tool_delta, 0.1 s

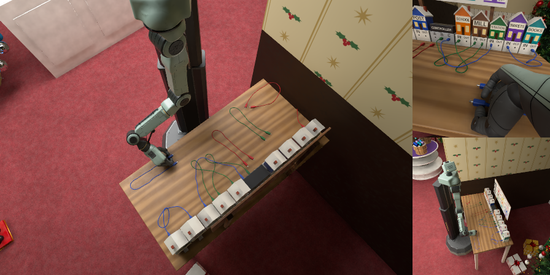R -274 1485 488, 46 87 19, 47 -5 -88, 10, tips 22 35 128, 24 77 130, 8 53 89, -13 49 80. Base. Camera 1485, -4 92 38, 100 4 0

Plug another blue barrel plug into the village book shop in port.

R500500500500500500498t500503500i500498500m500500500r500500500 B500500500
